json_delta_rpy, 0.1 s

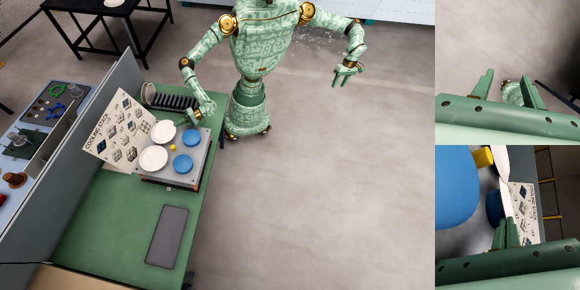R 493 -637 183, 18 -96 -21, 4 -21 98, 1. L 469 351 217, 24 -11 -96, -8 -99 9, 50. Base. Camera 1190 -544 1127, -48 10 -87, 23 97 -2

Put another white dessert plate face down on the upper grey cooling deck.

{"right": {"position": {"x": 0.0, "y": 0.8, "z": 0.4}, "grip": 0.38}}
